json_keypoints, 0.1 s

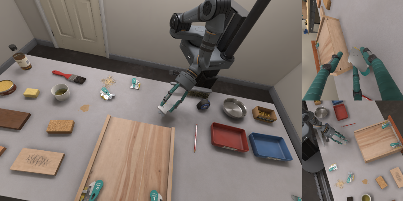R 376 376 90, 64 38 -67, 3 -88 -47, 66. Base. Camera 646 789 740, -24 -56 -79, -96 23 13
{"arm": {"points": [299.7, 329.9, 170.5, 375.0, 413.5, 110.6, 377.9, 337.9, 70.2]}, "base": [0.0, 0.0, 0.000]}

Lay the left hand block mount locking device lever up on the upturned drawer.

{"arm": {"points": [305.6, 340.3, 189.3, 384.9, 418.1, 129.9, 380.7, 353.4, 89.0]}, "base": [0.0, -0.1, 0.000]}
